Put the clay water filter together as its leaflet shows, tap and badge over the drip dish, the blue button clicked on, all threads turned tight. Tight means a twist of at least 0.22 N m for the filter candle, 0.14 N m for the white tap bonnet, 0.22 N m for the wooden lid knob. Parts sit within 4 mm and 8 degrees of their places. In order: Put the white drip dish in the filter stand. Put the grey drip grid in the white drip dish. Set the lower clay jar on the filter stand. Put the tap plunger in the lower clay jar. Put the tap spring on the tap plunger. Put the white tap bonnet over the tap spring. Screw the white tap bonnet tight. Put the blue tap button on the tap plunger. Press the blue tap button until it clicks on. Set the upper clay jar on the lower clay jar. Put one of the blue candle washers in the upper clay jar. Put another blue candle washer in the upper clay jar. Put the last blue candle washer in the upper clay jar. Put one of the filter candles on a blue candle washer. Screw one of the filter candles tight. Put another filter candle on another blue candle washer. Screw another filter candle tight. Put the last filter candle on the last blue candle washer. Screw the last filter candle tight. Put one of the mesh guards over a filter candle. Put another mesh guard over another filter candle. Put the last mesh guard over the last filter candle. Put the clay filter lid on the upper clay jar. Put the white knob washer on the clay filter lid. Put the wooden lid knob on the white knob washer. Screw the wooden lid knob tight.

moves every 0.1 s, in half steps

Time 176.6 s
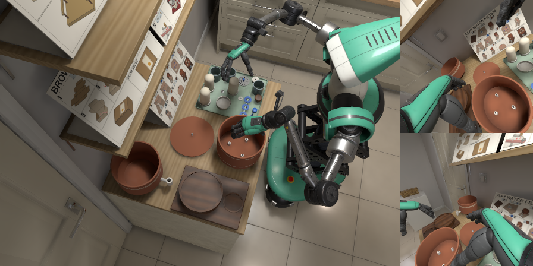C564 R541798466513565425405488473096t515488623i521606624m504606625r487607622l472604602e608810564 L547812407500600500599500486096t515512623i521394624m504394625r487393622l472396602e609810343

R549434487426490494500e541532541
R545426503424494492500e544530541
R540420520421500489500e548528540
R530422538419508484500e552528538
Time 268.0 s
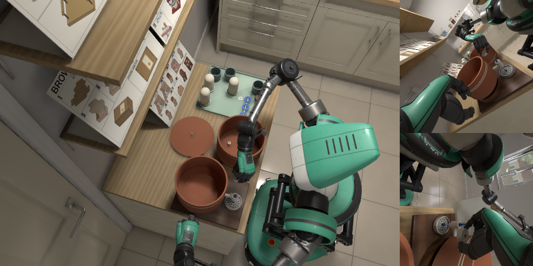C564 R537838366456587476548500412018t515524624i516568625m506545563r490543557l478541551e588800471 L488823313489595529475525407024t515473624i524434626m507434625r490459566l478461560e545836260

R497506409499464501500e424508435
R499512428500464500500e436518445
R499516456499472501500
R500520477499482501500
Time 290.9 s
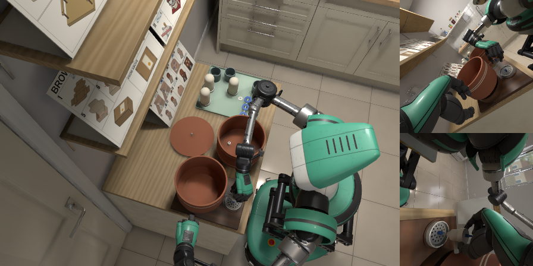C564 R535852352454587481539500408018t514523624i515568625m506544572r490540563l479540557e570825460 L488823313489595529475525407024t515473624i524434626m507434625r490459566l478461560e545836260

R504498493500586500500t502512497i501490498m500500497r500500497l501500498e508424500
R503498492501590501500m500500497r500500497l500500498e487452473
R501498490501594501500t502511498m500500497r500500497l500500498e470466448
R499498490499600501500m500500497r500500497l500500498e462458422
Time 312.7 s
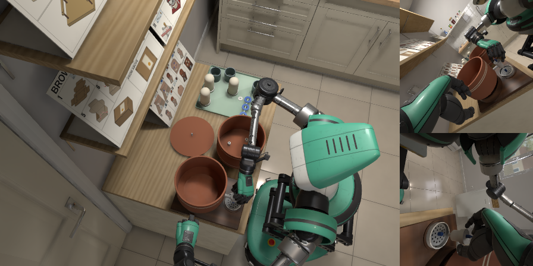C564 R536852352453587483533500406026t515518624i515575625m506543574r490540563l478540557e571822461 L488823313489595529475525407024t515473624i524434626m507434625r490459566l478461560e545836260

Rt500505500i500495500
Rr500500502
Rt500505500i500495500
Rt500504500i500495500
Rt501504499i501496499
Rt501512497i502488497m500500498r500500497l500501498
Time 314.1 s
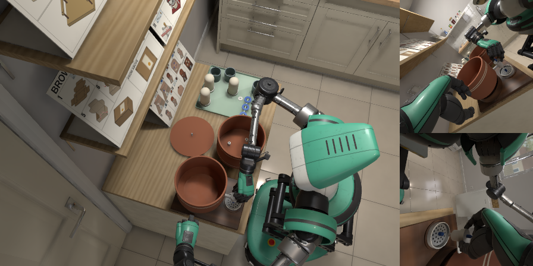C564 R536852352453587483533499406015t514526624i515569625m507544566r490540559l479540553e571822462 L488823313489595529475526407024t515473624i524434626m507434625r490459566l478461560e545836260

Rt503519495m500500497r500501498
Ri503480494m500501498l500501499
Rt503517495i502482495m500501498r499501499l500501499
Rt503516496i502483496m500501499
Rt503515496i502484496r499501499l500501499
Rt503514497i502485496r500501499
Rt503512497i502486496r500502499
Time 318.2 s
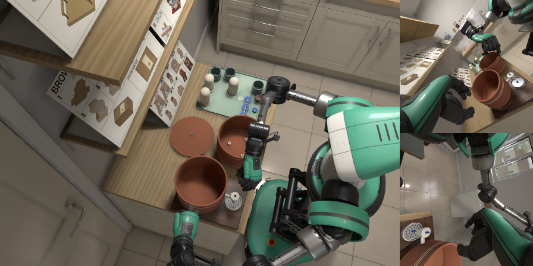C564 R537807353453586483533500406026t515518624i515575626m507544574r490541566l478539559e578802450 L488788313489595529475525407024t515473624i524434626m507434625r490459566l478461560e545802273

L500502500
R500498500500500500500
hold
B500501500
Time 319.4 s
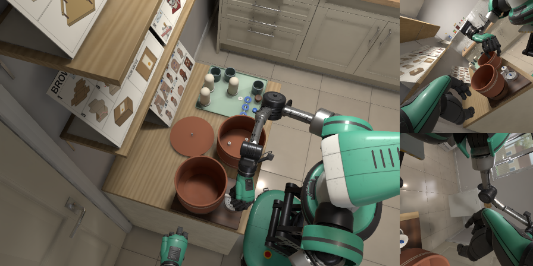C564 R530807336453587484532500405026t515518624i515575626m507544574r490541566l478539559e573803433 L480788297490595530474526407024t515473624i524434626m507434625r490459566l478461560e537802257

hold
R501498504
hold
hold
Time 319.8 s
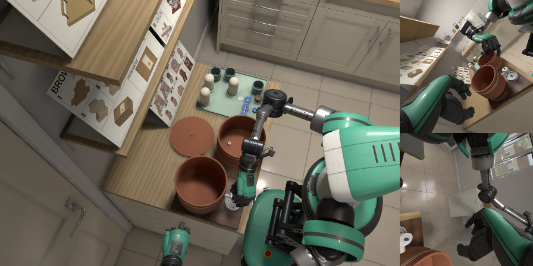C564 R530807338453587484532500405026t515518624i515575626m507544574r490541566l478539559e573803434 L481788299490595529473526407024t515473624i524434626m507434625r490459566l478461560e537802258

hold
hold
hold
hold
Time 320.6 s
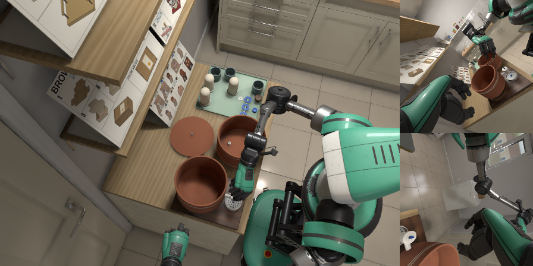C564 R529808345450585486514492401019t515523624i516570625m507544574r490541565l478539559e579806441 L481788298490595529473526407024t515473624i524434626m507434625r490459566l478461560e537802258

R493512555484534501500t500504499i500495499
R493512552484536501500t501511498i501488497m500500498r500500498l501500498
R493512550484536501500t500500501i500501500m500500501r500500501l501500500
R492510551484536501500r500500501l500500501
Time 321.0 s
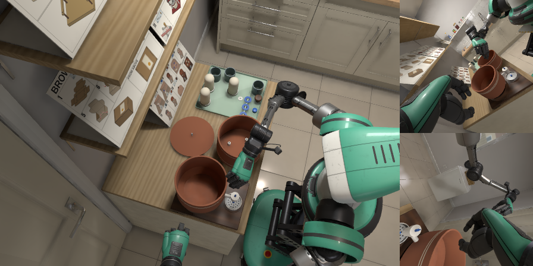C564 R527811356446583489489480403012t515527624i516566625m506543573r490540565l479539559e590811450 L481788299490595529473526407024t515473624i524434626m507434625r490459566l478461560e537802258

R492512551486534500500t499494501
R492512554486534500500
R493512552484534501500
R492510551484536501500
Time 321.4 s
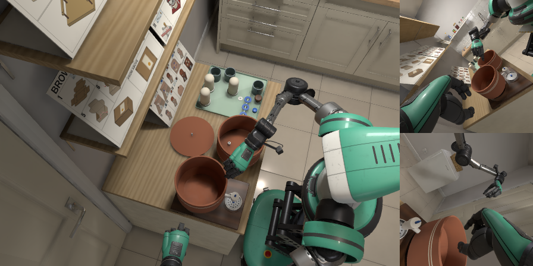C564 R525813367443582494466470411019t515523624i516570625m506543575r490540566l478539560e600814456 L481788299490595529473526407024t515473624i524434626m507434625r490459566l478461560e537802258

R492510551484536501500
R490512552486536500500
R492512551486534503500
R492512551486534503500
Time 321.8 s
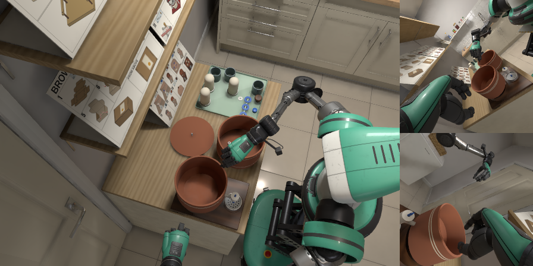C564 R523816378442581499446460426019t515523624i516570625m506543575r490540566l478539560e610816459 L481788299490595529473526407024t515473624i524434626m507434625r490459566l478461560e537802258

R492510551484534501500
R492510551486536500500
R492512551486536500500
R492512551484536501500
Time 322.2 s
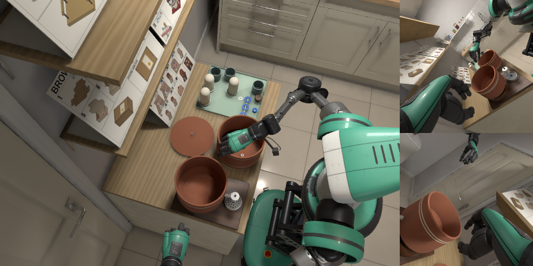C564 R521818388442581504432454443019t515523624i516570625m506543575r490540566l478539560e617818461 L481788299490595529473526407024t515473624i524434626m507434625r490459566l478461560e537802258

R493512552484536501500
R494510551487536501500
R497510548487534501500
R500512548486534500500
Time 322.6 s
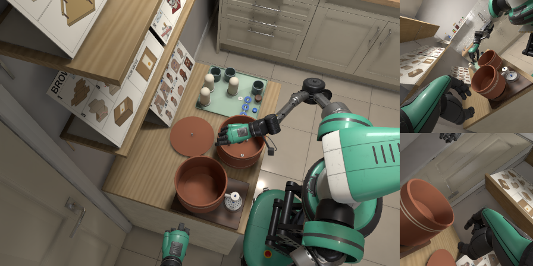C564 R520820399443582510420448470019t515523624i516570625m506543575r490540566l478539560e622821461 L481788299490595529473526407024t515473624i524434626m507434625r490459566l478461560e537802258

R503512548484536501500
R506510548484536501500e516506499
R509510545486536500500
R509510545486534500500
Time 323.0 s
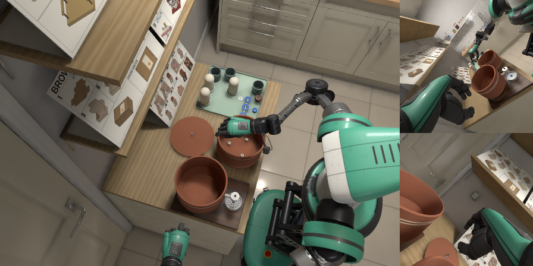C564 R521823409446583514416446497019t515523624i516570625m506543575r490540566l478539560e626823460 L481788299490595529473526407024t515473624i524434626m507434625r490459566l478461560e537802258

R511510545486534500500
R514512545486536500500
R517512542487536501500
R518510544486536503500
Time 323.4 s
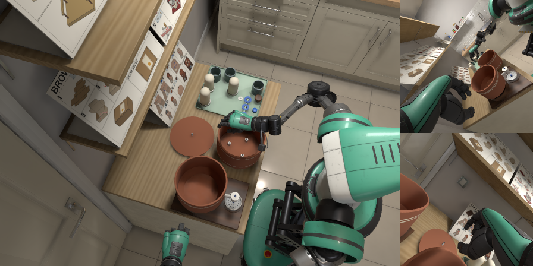C564 R524825419449584518419446523019t515523624i516570625m506543575r490540566l478539560e629825459 L481788299490595529473526407024t515473624i524434626m507434625r490459566l478461560e537802258

R521510544486536500500
R523510542486536500500
R525512540486534500500
R528512540484534501500
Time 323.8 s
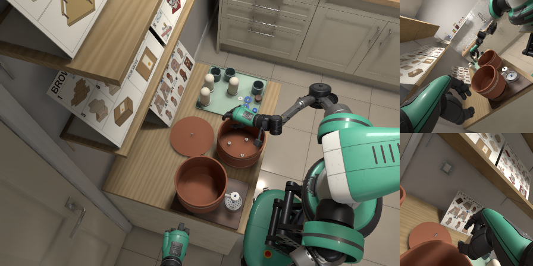C564 R529828428454586521428450548019t515523624i516570625m506543575r490540566l478539560e631827458 L481788299490595529473526407024t515473624i524434626m507434625r490459566l478461560e537802258

R531510540486536500500
R533510541486536500500e508502497
R534512540486536500500
R534510540486536500500
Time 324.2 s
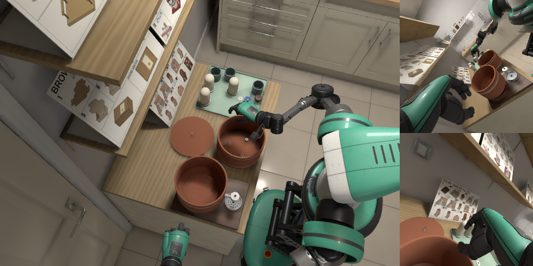C564 R536830436459588522444456570019t515523624i516570625m506543575r490540566l478539560e634828458 L481788299490595529473526407024t515473624i524434626m507434625r490459566l478461560e537802258

R535512538486534500500
R537510540486534500500
R537510540484536501500
R535510538483536500500
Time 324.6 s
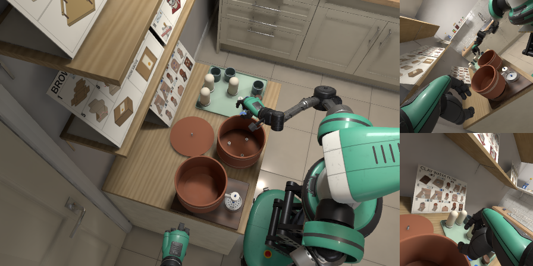C564 R544833444463590521463465586019t515523624i516570625m506543575r490540566l478539560e637830456 L481788299490595529473526407024t515473624i524434626m507434625r490459566l478461560e537802258

R535512538484536499500
R537512540486536500500e510504496
R538512541486536500500
R538512544486534500500e516498501
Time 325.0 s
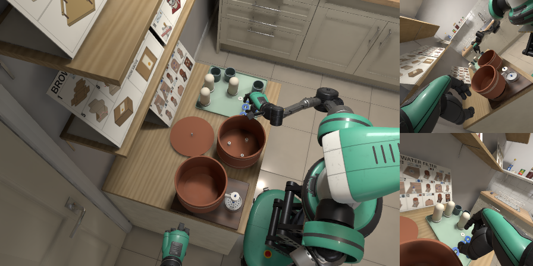C564 R550835451468592520483473595019t515523624i516570625m506543575r490540566l478539560e639831455 L481788299490595529473526407024t515473624i524434626m507434625r490459566l478461560e537802258

R537516542486534500500e521462524
R535516541486536500500e523420548
R534516540486536500500e521408547
R534520537483536500500e518426533
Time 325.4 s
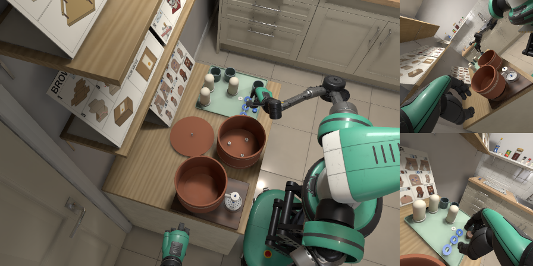C564 R559839460472595517510485598019t515523624i516570625m506543575r490540566l478539560e644819462 L481788299490595529473526407024t515473624i524434626m507434625r490459566l478461560e537802258

R531522534483536500500e513444521
R530524530486536500500e511464514
R525526528486536500500e507472510
R524532527484534501500e507474507
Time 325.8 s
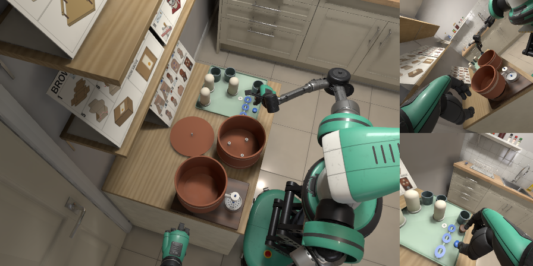C564 R564845466476596513535496594019t515523624i516570625m506543575r490540566l478539560e646810465 L481788299490595529473526407024t515473624i524434626m507434625r490459566l478461560e537802258

R525552528489522500500e516448510
R527576527494510500500e520440508
R520584520499504499500e517476503
R510582510
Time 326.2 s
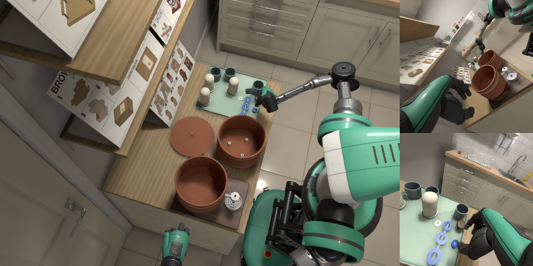C564 R569860471477597511542500591019t515523624i516570625m506543575r490540566l478539560e650802467 L481788299490595529473526407024t515473624i524434626m507434625r490459566l478461560e537802258

R503568503
R501548499
R500524497
R501508499
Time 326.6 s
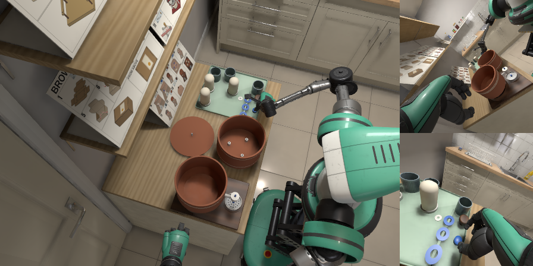C564 R569868471477597511542500591019t515523624i516570625m506543575r490540566l478539560e650808465 L481788299490595529473526407024t515473624i524434626m507434625r490459566l478461560e537802258

R500500500
hold
hold
hold
R497516500
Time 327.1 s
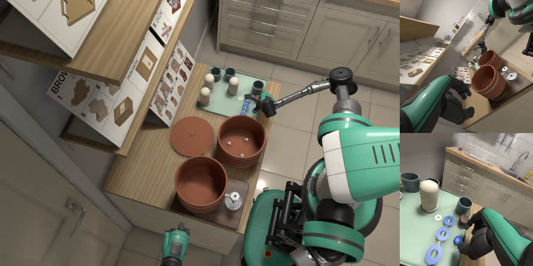C564 R569868471477597511542500591019t515523624i516570625m506543575r490540566l478539560e650808465 L481788299490595529473526407024t515473624i524434626m507434625r490459566l478461560e537802258

R494534500
R494546500
R494544500
R497534500
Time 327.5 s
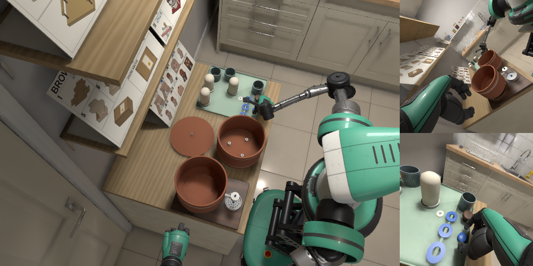C564 R568876471477597511542500591019t515523624i516570625m506543575r490540566l478539560e649815463 L481788299490595529473526407024t515473624i524434626m507434625r490459566l478461560e537802258

R500522500t500503500i499498500
R501512501t500505500i499495500
R500506500t500505500
Rt500504500i500495500
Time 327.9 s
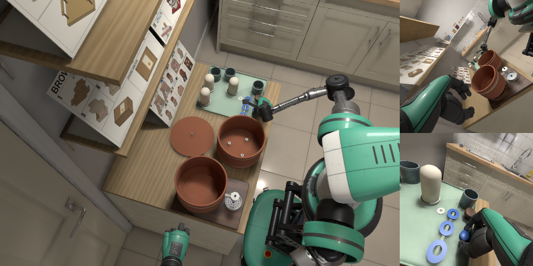C564 R568880471477597511542500591014t515526624i515568626m506543575r490540566l478539560e649817462 L481788299490595529473526407024t515473624i524434626m507434625r490459566l478461560e537802258

Rt500504500i501494500
Rt500504500i501494500
Rt500503499i500496499
Rt501509497i501491497m500500497r500500498l501500498
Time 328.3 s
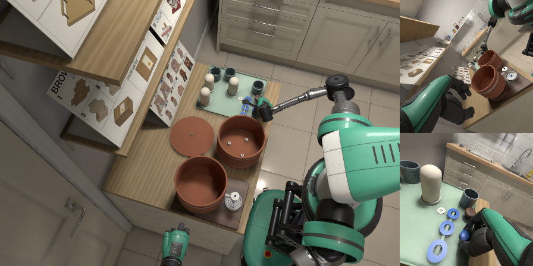C564 R568880471477597511542500591010t515528625i515564626m506543575r490540566l478539560e649817462 L481788299490595529473526407024t515473624i524434626m507434625r490459566l478461560e537802258

R500496500t501516495i502485494r500500497
R500486500t502517495i503484495m500500497r500500497l501500497
R500460500t502517495i503484495m500500497r500500497
R500432500m500500497r500500497l501500497
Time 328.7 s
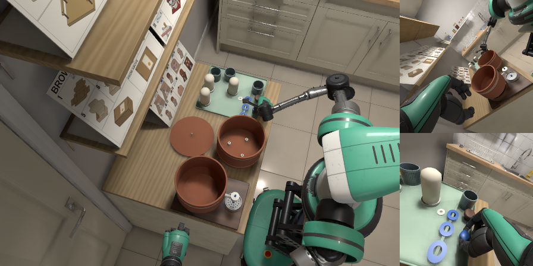C564 R567876471477597511542500591008t515530624i516562625m506544571r490540563l479539557e649815463 L481788299490595529473526407024t515473624i524434626m507434625r490459566l478461560e537802258

R499408496m500500497r500500497
R494396492m500500497r500500497l500500498e494454517
R487394479m500500497r500500497l500500498
R479400467500498500500e469502506
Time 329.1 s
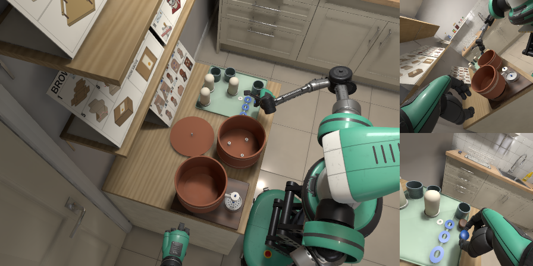C564 R567859470477597512542499591008t515530624i516562625m506544568r490540560l479539554e648808465 L481788299490595529473526407024t515473624i524434626m507434625r490459566l478461560e537802258

R472424455499492501500m500500497r500501498l500501498e460494509
R469446452500486500500e458470514
R470458453499482499500e460458514
R469468449499480499500m500501498r499501499l500501499e458462511
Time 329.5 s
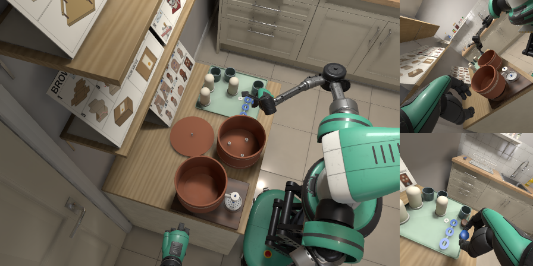C564 R560844459476597509534499594008t515530624i516562625m506544564r491540557l479540552e639804468 L481788299490595529473526407024t515473624i524434626m507434625r490459566l478461560e537802258

R466476443499480501500e453468507
R460482438499480501500e445472504
R453486428500478500500t503516495r500502499l500501499e429474500
R446490415500474500500e414476493
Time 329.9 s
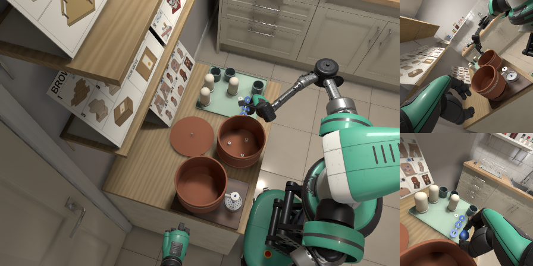C564 R553840446475597506521500598008t515530624i516562625m506545563r490542557l478541551e628798468 L481788299490595529473525407024t515473624i524434626m507434625r490459566l478461560e537802258

R443492407500474500500e408480487
R448492402497474500500e409482480
R453492400499472501500e412482475
R459492400500472500500e415486469
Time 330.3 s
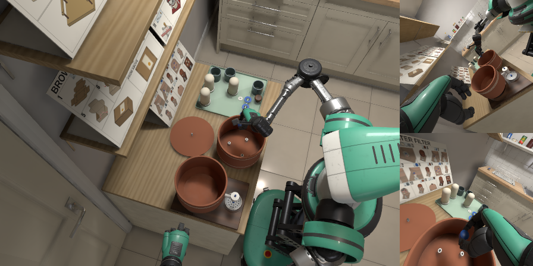C564 R542838426474597501502500600008t516530624i516562625m506545563r490543556l478542551e609794465 L481788299490595529473525407024t515473624i524434626m507434625r490459566l478461560e537802258

R465492397500472500500e417488462
R470492394499472501500e421486458
R477494393499472501500e424478452
R484492391499474499500e425460448
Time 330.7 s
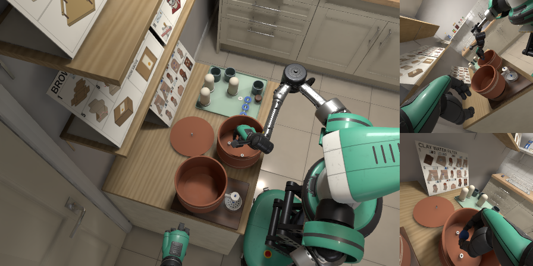C564 R536837405474597496482499598008t516530624i516562625m506545563r490543556l478542551e592791456 L481788299490595529473525407024t515473624i524434626m507434625r490459566l478461560e537802258

R490490391499474499500e429440441
R494492390499474501500e436428436
R497490390499476501500e442424428
R500492390499478499500e445438417
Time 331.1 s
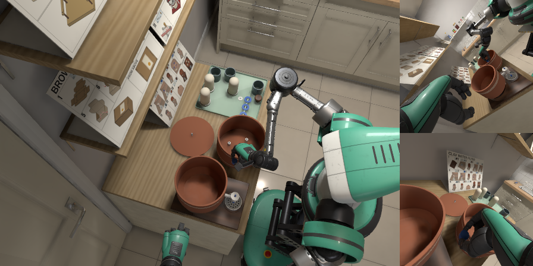C564 R534835382475597491465499594008t516530624i516562625m506545563r490543556l478542551e578777442 L481788299490595529473525407024t515473624i524434626m507434625r490459566l478461560e537802258

R501494391499478499500e450462417
R500496393500480500500e458466415
R500502404500478500500e467472425
R500506418499478501500e476488439
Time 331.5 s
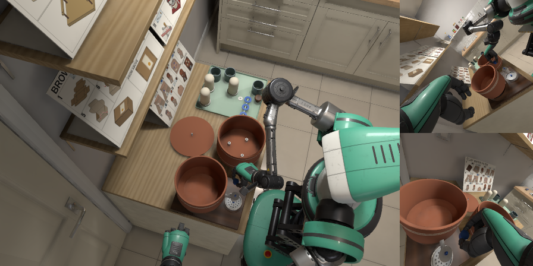C564 R535835360478597488452499587008t516530624i516562625m506545563r490543556l478542551e569770425 L481788299490595529473526407024t515473624i524434626m507434625r490459566l478461560e537802258

R500512446497482500500e486502466
R500520472497486500500
R499516490
R500508497500496500500
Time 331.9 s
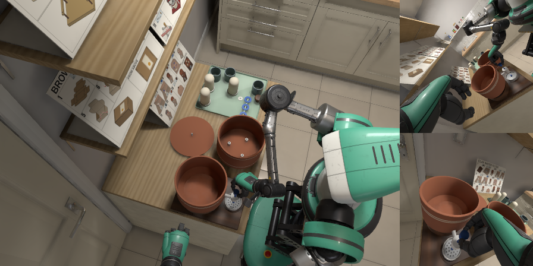C564 R535838352479597485443500582008t516530624i516562625m506545563r490543556l478542551e567771420 L481788298490595529473526407024t515473624i524434626m507434625r490459566l478461560e537802258

hold
R501500499
hold
hold
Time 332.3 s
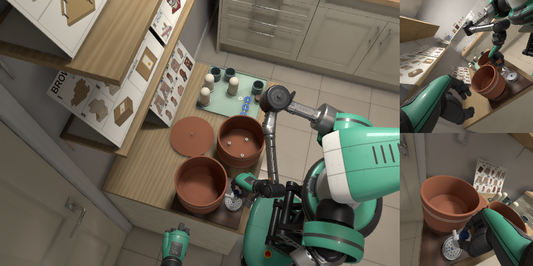C564 R535839352479597485443500582008t516530624i516562625m506545563r490543556l478542551e567771419 L481788299490595529473526407024t515473624i524434626m507434625r490459566l478461560e537802258

hold
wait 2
R500508500
R500516500
R500520500
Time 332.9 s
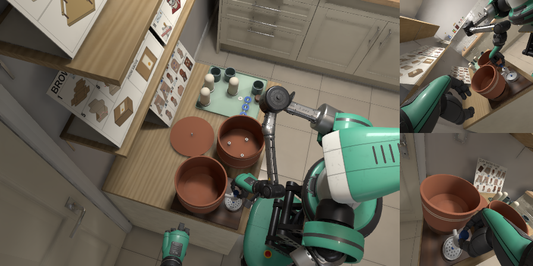C564 R535841352479597485443500582008t516530624i516562625m506545563r490543556l478542551e566772419 L481788299490595529473526407024t515473624i524434626m507434625r490459566l478461560e537802258

R500516500
R500510500
hold
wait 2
R501500501
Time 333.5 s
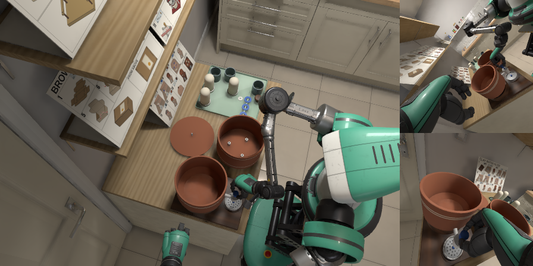C564 R535843352479597485443500582008t516530624i516562625m506545563r490543556l478542551e566773419 L481788299490595529473526407024t515473624i524434626m507434625r490459566l478461560e537802258

R501504501
R501508501
R500510500
R500508500
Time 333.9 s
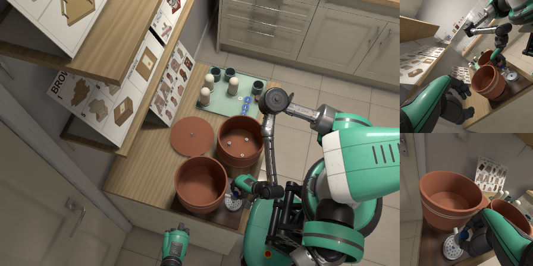C564 R535844352479597485443500582008t516530624i516562625m506545563r490543556l478542551e566774419 L481788299490595529473526407024t515473624i524434626m507434625r490459566l478461560e537802258

R500508500
R503508500
R503508500
R500506500
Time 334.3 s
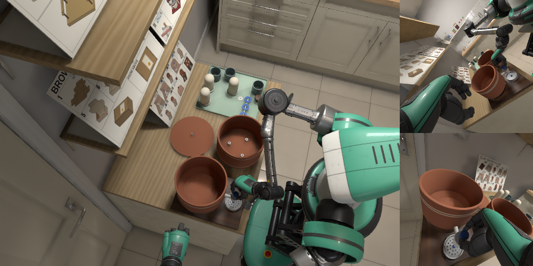C564 R535846352479597485443500582008t516530624i516562625m506545563r490543556l478542551e566775419 L481788299490595529473526407024t515473624i524434626m507434625r490459566l478461560e537802258

hold
R500498500
hold
hold
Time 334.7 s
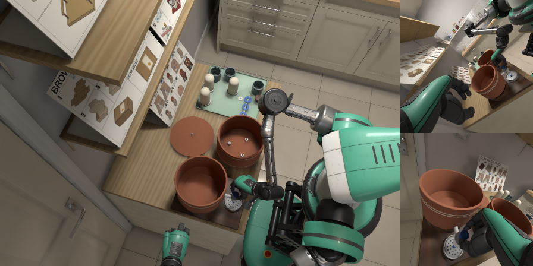C564 R535846352479597485443500582008t516530624i516562625m506545563r490543556l478542551e566775419 L481788299490595529473526407024t515473624i524434626m507434625r490459566l478461560e537802258

hold
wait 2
R500500500500498500500t501508498i500492497
R500498500t501500500i500499500
Rt500499500i500501500
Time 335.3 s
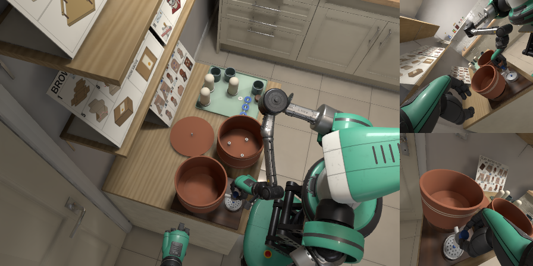C564 R535846352479597485442500581009t516530624i515563625m506545563r490543556l478542551e566775419 L481788299490595529473526407024t515473624i524434626m507434625r490459566l478461560e537802258

R500496500500502500500t500499500i501501500
R500484500t499498500i500502500
R500470500t500498500i500502500
R500448500t499495500i499506500m500499504r500500503l500499503
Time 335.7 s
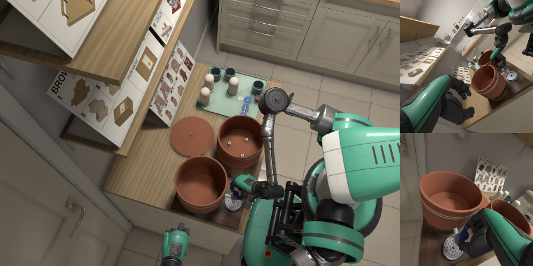C564 R534843352479597485443500582013t516527624i516566626m506545563r490543556l478542551e566774419 L481788299490595529473526407024t515473624i524434626m507434625r490459566l478461560e537802258

R501434499t499496500i499505500m500499506r500499504
R500426500m500500506r500497505l501498506
R500434500m500500506r500498505l500499504e511468506
R500458500m500500502r500500504l500500503e508476506
